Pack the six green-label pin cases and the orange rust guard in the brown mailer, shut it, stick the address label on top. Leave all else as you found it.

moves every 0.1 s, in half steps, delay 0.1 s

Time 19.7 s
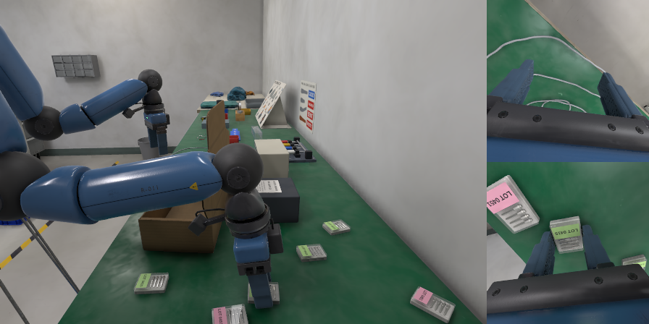C520 R508597341518598499505500600037e418542337 L424574479500600500445500583094e360541439

hold
hold
R496480501500500500494
R489446499503500500500
R464426493510500499500
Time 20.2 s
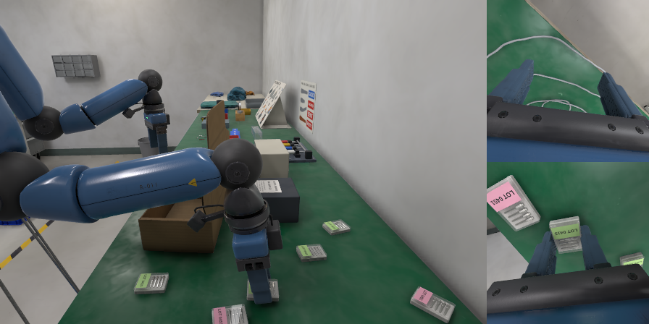C520 R507591341518598500505499600037e417543337 L424574479500600500444500583094e360541439

R427430483516502499500
R403436483518502499500
R396434492517502498500
R397440515513502499500
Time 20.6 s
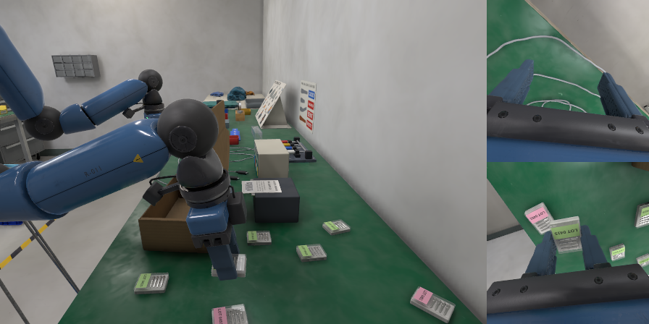C520 R488576338520597512506487599037e401545335 L424574479500600500445500583094e360541439

R399454544
R410472571
R432492595496500504500
R454504610493500504500
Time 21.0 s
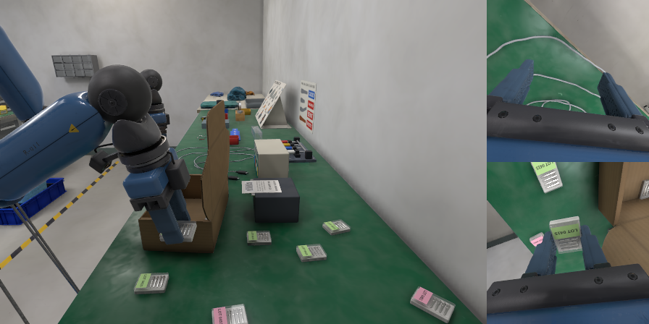C520 R469569353519597512507486599037e386544334 L424574479500600500444500583094e360541439

R471510616491500502500
R479516617491500502500
R479524617491500502500
R478538612493502501500
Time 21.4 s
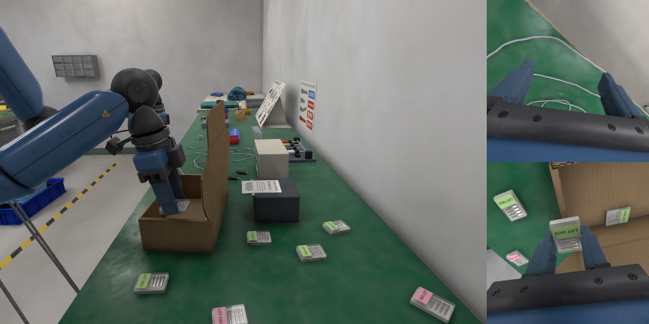C520 R464572378518598504507494600037e393545333 L424574479500600500445500583094e360541439

R478554607494502500500
R481566598496500501500
R483574588496500501500
R487572563
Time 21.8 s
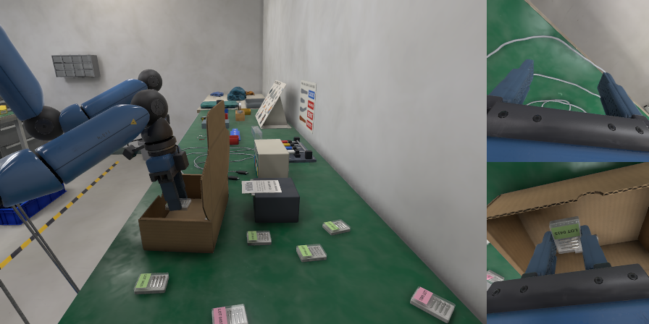C520 R459586399517598499508500600037e400545340 L424574479500600500444500583094e360541439

R493560525
R497542503
R499518499500500500500
hold
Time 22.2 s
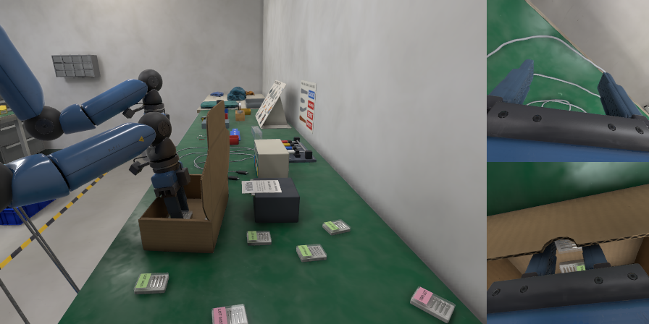C520 R459595403517598499508500600037e400545340 L424574479500600500445500583094e360541439

R500500500
hold
R500500500500500500535
hold
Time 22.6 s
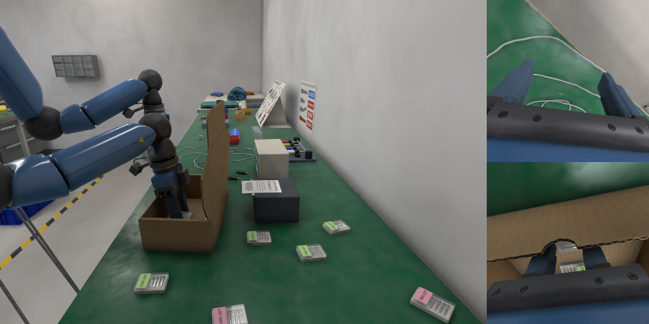C520 R459596403517598499508500600037e400545340 L424574479500600500444500583094e360541439

hold
hold
hold
hold
hold
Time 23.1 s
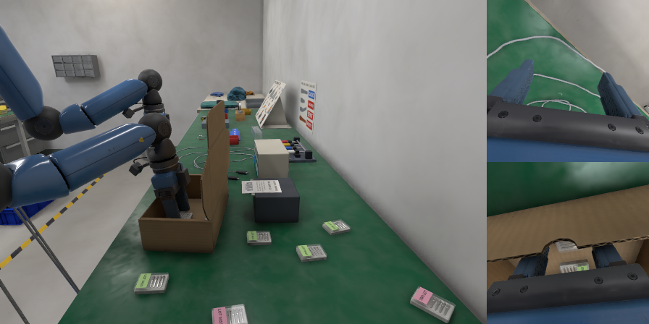C520 R459595403517598499508500600072e400545340 L424574479500600500445500583094e360541439

hold
R500474497500498500500
R502430496500494500500
R505408476501484499500
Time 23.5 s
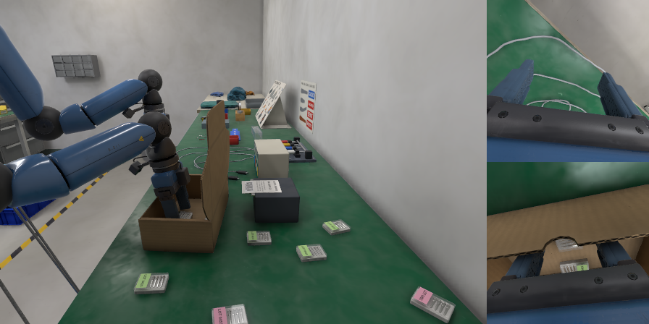C520 R459591402517598499507500600072e400545340 L424574479500600500445500583094e360541439

R513416437504468499500
R517434406506456497500
R518448392506450495500
R518462389506448492500
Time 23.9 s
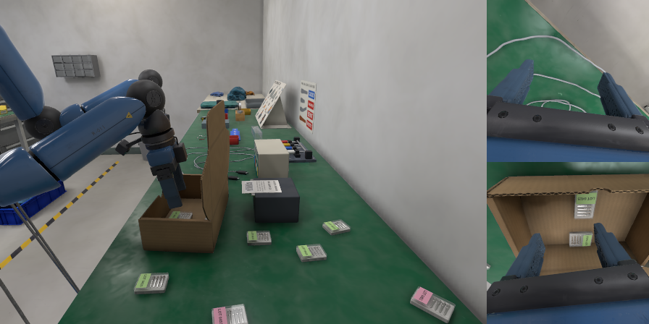C520 R461575391518598506486496599072e396545335 L424574479500600500445500583094e360541439

R519474388508450490500
R526486389508450490500
R539496397506448492500
R554504408506448492500
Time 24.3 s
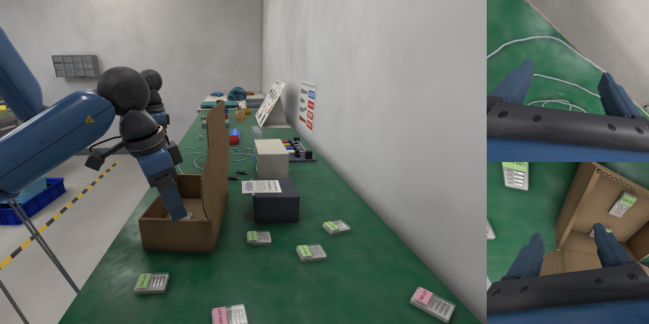C520 R467569363519596522444492583072e385544334 L424574479500600500445500583094e360541439

R569510418506450495500
R581516434506448495500
R594520452505448493500
R603524479503450494500
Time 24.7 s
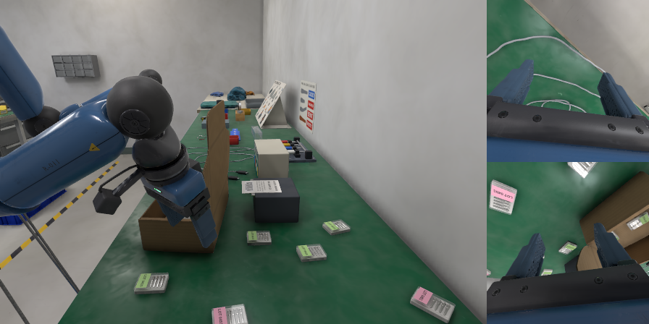C520 R483572347512593533416491554072e404545335 L424574479500600500444500583094e359541439

R608524515500454494500
R609526542497460494500
R605528556496464493500
R602530561496464493500
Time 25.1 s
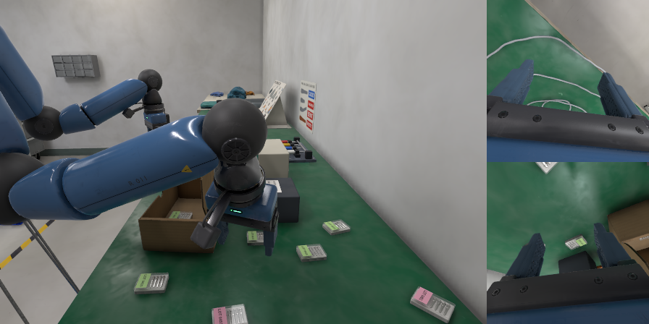C520 R506577351503593536403494523072e429539334 L424574479500600500445500583094e360541439

R601528563496464493500
R591530558497470494500
R577536549499476496500
R565540541499478496500
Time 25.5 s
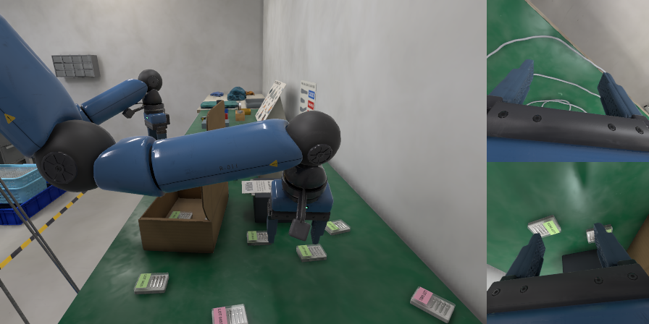C520 R527584364497594535400498498072e451527339 L424574479500600500445500583094e359541439

R540546526499486496500
R514554509
R499542501
hold
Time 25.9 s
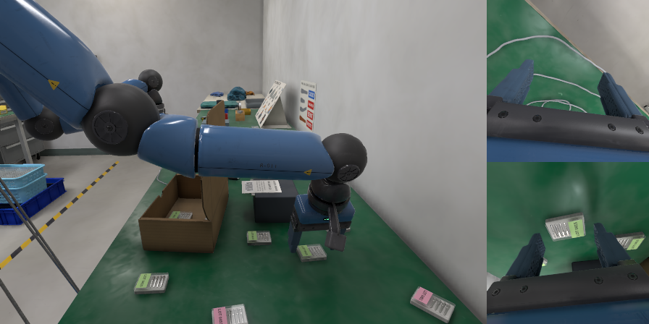C520 R534595368496594534401499489072e459520341 L424574479500600500445500583094e359541439

hold
hold
R500500500500500500475
hold
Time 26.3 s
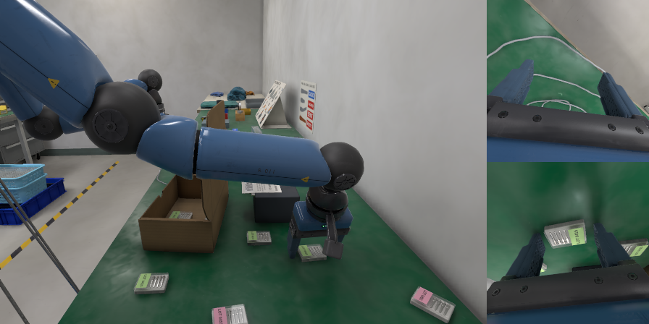C520 R534596368496594534401500490072e459520341 L424574479500600500444500583094e359541439

hold
R499500499
hold
hold
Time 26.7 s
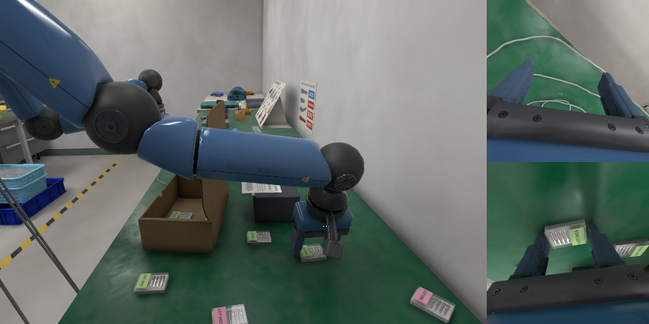C520 R534596368496594534401500490052e459520341 L424574479500600500444500583094e360541439

R499498501
R493472498500500500494
R485438492
R457438477501502499500
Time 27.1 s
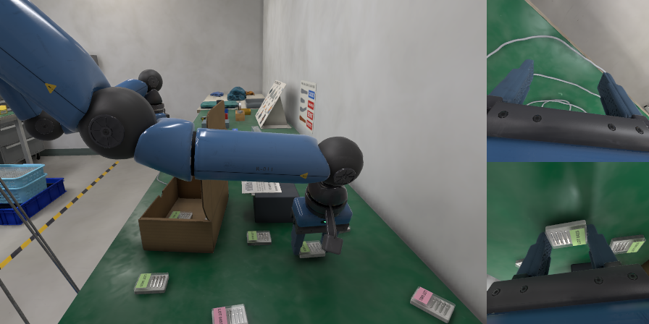C520 R532589367497594534401500490052e455524341 L424574479500600500445500583094e360541439

R427462461503504497500
R410474452504504496500
R403472447503504494500
R398472447502504496500
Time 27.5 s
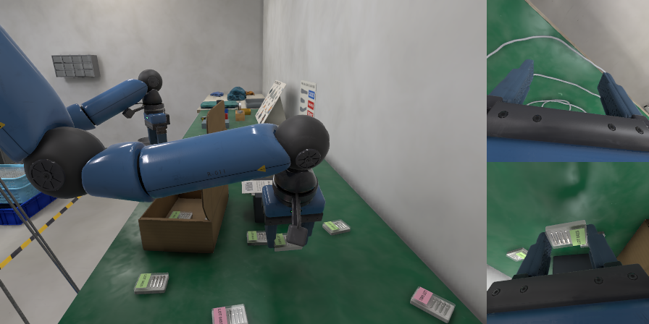C520 R514582357502593536400505493052e434537336 L424574479500600500445500583094e360541439

R393476451503506497500
R391478458502508496500
R388478469499508496500
R385476483496510496500
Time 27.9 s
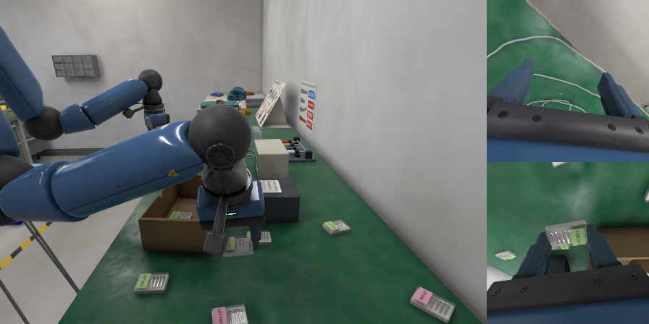C520 R490576348508593536400509499052e409544334 L424574479500600500444500583094e360541439

R383470496494510497500
R391468523494508500500
R411470562496506504500
R436480593498504507500
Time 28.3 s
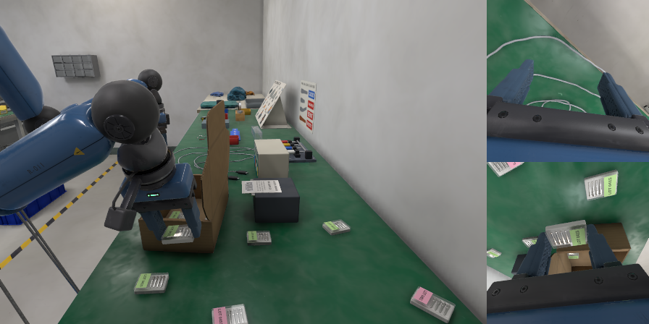C520 R469571352511594532401510505052e390545336 L424574479500600500444500583094e360541439

R464498612502502509500
R485522617505502509500
R498548610507502510500
R503570592505502509500
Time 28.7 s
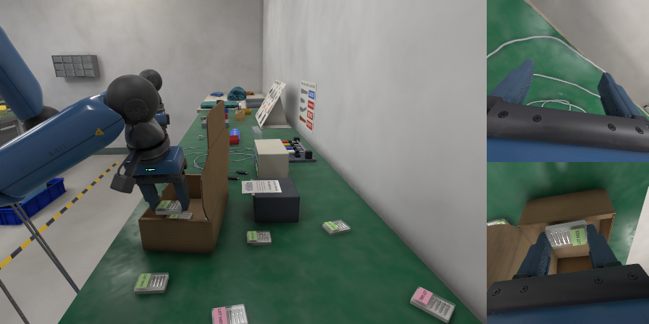C520 R462574378505595532400503507052e388545333 L424574479500600500445500583094e360541439

R506590565504500504500
R503590538503500503500
R501570516
R501544501
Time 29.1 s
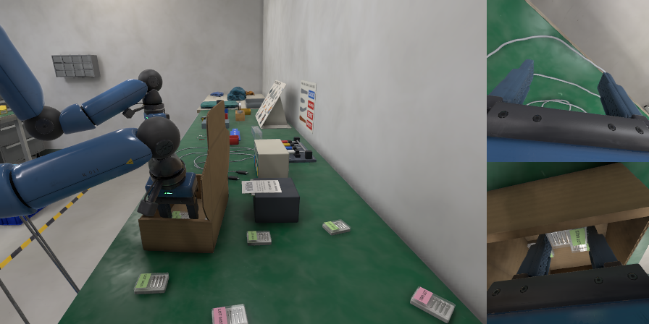C520 R463592388502594534400500508052e390545333 L424574479500600500445500583094e360541439

R500520497
hold
hold
R500500500500500500520 L500500500500500500462
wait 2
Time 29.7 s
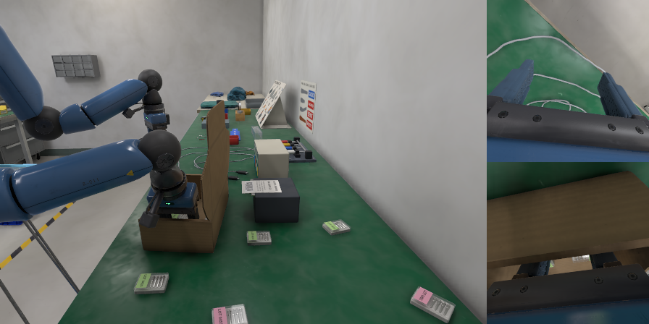C520 R463595388503594534400500508052e390545332 L424574479500600500444500583094e360541439

hold
hold
hold
hold
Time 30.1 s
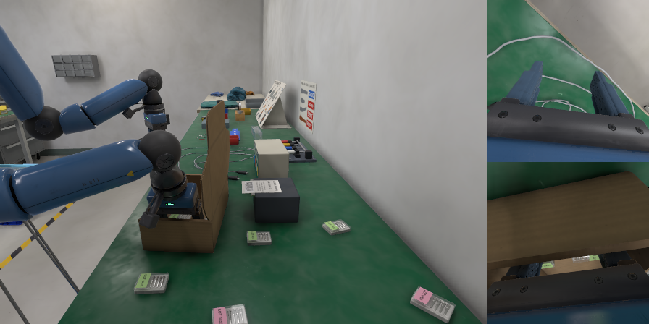C520 R463595388503594534400500508072e390545332 L424574479500600500445500583057e360541439

hold
R500494500 L501498504501502499500
R500458500 L514486528502518487500
R500418494 L529472552504536478500
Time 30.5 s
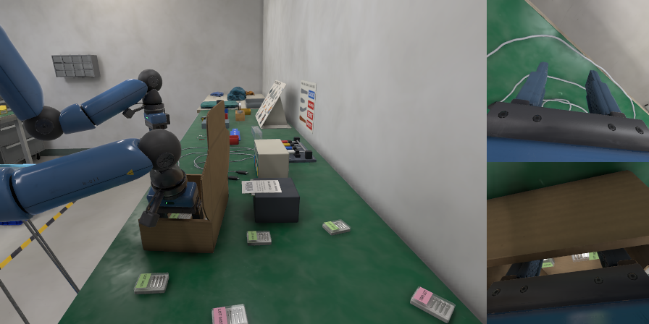C520 R463591388503594534400500508072e390545333 L426573481504600501450502586056e360541440

R497406467500500497500 L535466565507544472500
R493414436500500494500 L536468570510544469500
R493434409500502494500 L535466568514544471500
R494456392 L534464567517544471500
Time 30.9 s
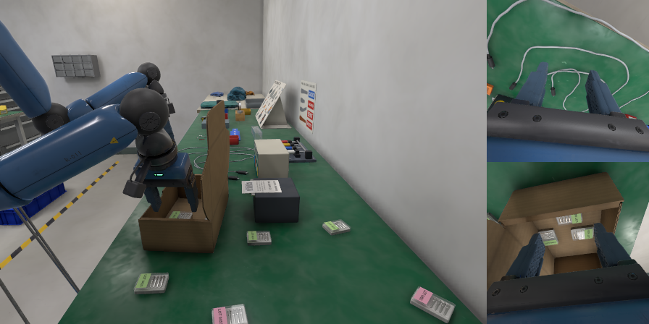C520 R462573375506594534400503509072e386544333 L434566496526596502482503598056e362539447

R505480384500502500500 L537464567517542471500
R525500388503502500500 L534466564518540473500
R557524420511500501500 L522478542514524482500
R587546459521498500500 L508494515506508495500
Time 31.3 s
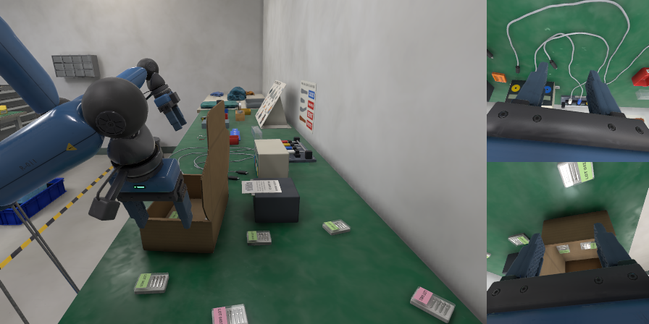C520 R468572353507592539401503510072e389545336 L440559509545589503509492599056e363536453

R604546489525492501500 L503498500
R609536509525488507500
R608526529524488508500
R601522548521490505500
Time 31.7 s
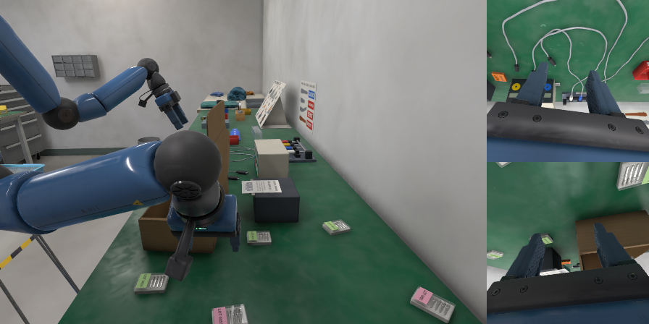C520 R491581354499583556400498502072e413543333 L441559509545589504509491599056e363536453

R579518577516494499500
R555518599510496496500
R540524607506498495500
R532532598504500496500
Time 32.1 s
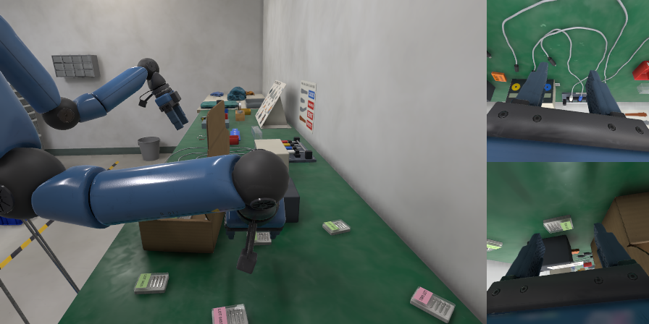C520 R505585374497577563400499497072e427540336 L441559509545589504509491599056e363536453

R519544559503500497500
R506554519
R500538500
hold
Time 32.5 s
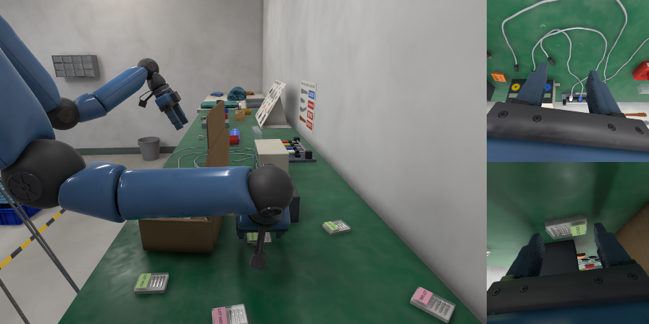C520 R508595382498577564400500497072e430538338 L441559509545589504509491599056e363536453

hold
hold
R500500500500500500475
hold
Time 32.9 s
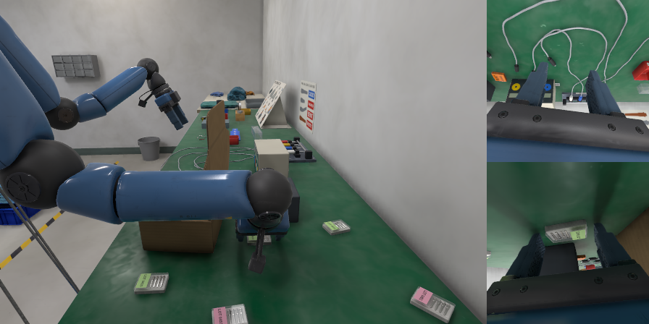C520 R508595381498577564400500497072e430539338 L440559509545589504509491599056e363536453

hold
hold
hold
hold
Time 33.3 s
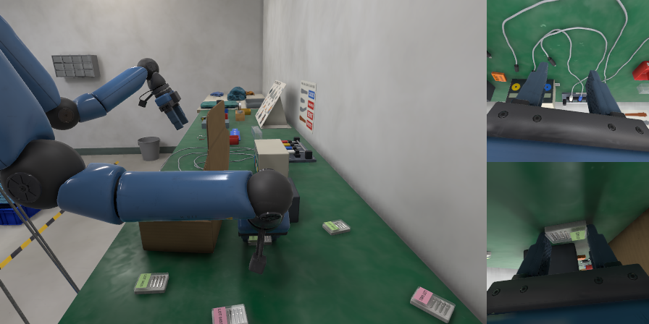C520 R508595381498576564400500497052e430539338 L441559509545589504509491599056e363536453

R499496499
R496466490499504501494
R490436474497510506500
R476442435494522514500
R461466398490532522500
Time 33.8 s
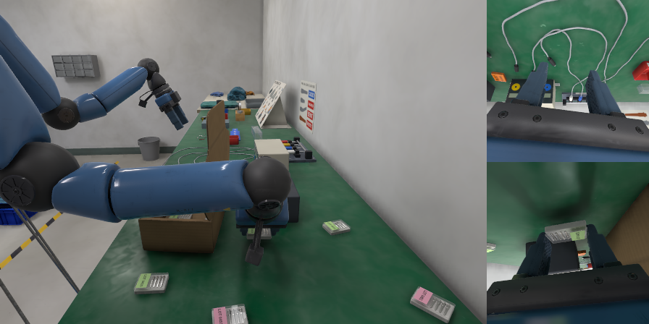C520 R506586377500578563400497503052e425540336 L441559509545589504509491599056e363536453

R450476383489538524500
R441474386488542522500
R428474412482546519500
R413474447479548516500
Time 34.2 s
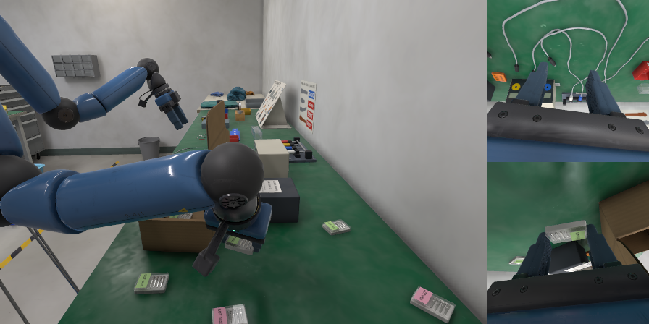C520 R495580352505583555408483534052e411544333 L441559509545589504509491599056e363536453

R411470486478548512500
R420466519478548506500
R431470544480550502500
R445476558485552498500
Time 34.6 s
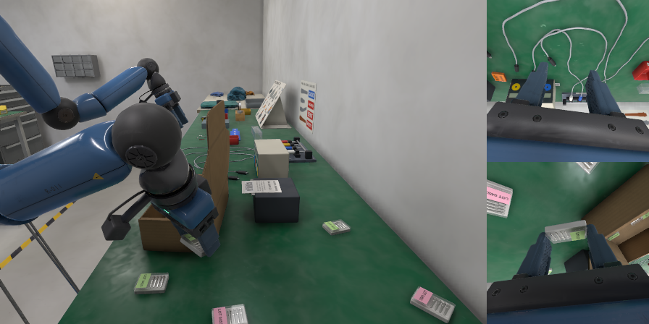C520 R476573352517592536429486569052e388545336 L440559509545589504509491599056e363536453

R464482568489548491500
R482488576491544487500
R498496583495544483500
R510504591498542480500
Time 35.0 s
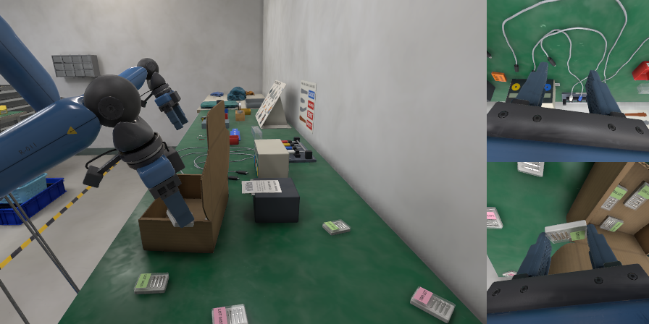C520 R470570367534592518458498591052e381543328 L440559509545589504509491599056e363536453

R520516599501542477500
R524534606504544475500
R525550604505542473500
R528564596505538473500
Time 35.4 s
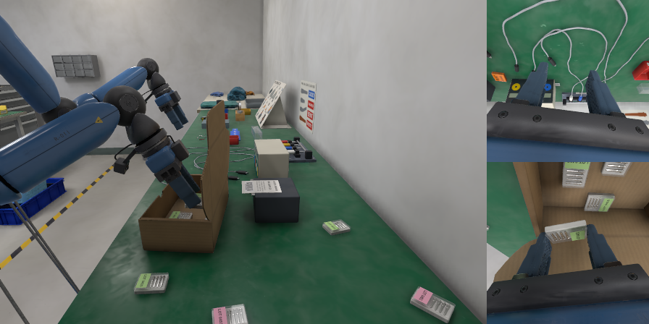C520 R474575389554584503490503599052e392545330 L441559509545589504509491599056e363536453

R524570573505528479500
R511564536505514490500
R501550504
R500526494
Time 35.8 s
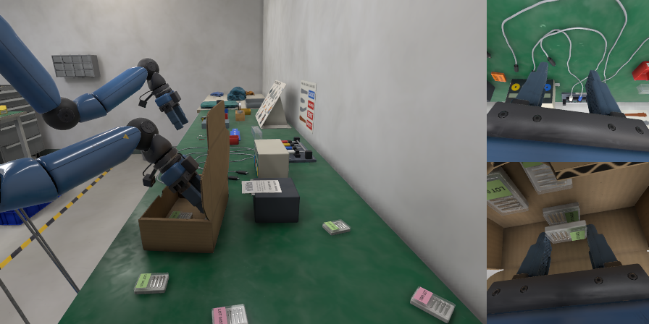C520 R478589402564576495507500600052e397545337 L441559509545589504509491599056e363536453

R500508494
hold
hold
R500500500500500500514
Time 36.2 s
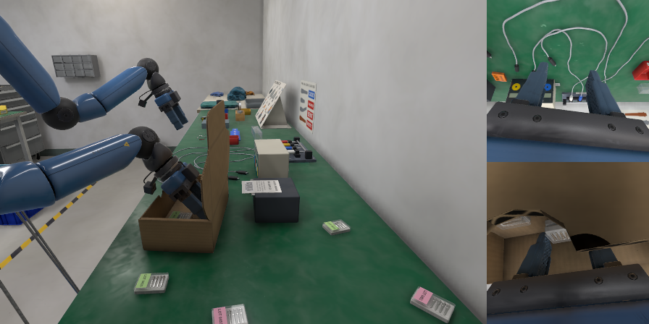C520 R478591401564577496507500600052e397545337 L440559509545589504509491599056e363536453

hold
hold
hold
hold
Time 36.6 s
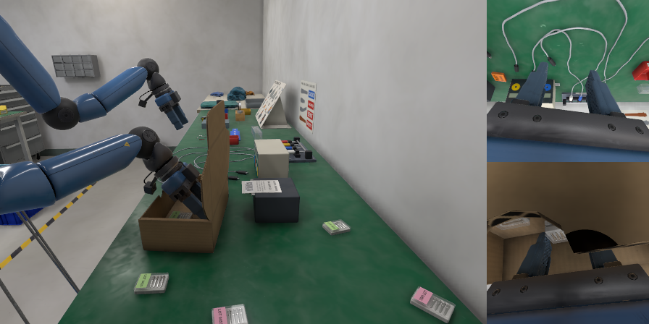C520 R478591401564577496507499600064e397545336 L440559509545589504509491599056e363536453

hold
R497484500499498501500
R490448495494492505500
R477428486492480512500
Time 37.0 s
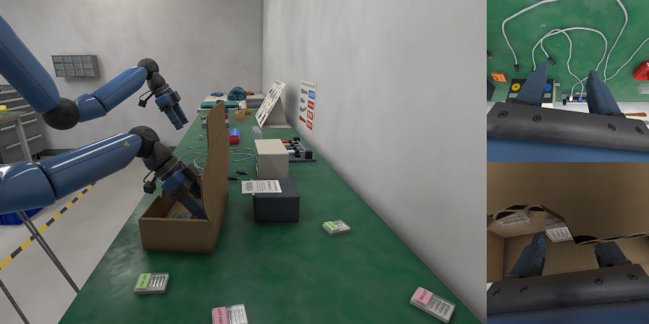C520 R477588401563577496506501600066e397545336 L441559509545589504509491599056e363536453

R459440475491468519500
R448458469486458523500
R445462466488454525500
R445462466489452524500
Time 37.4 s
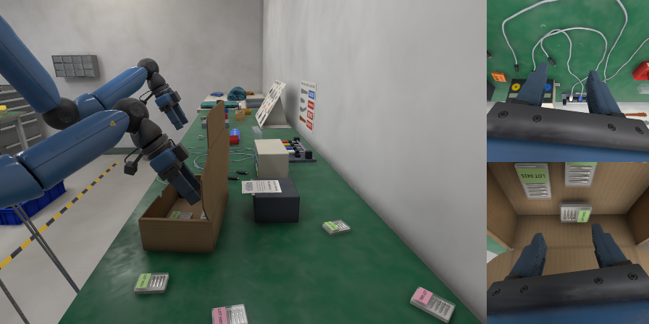C520 R468575396551586504479508597066e392545330 L440559509545589504509491599056e363536453

R446462468492452521500
R453468472495460518500
R474484486497478511500
hold
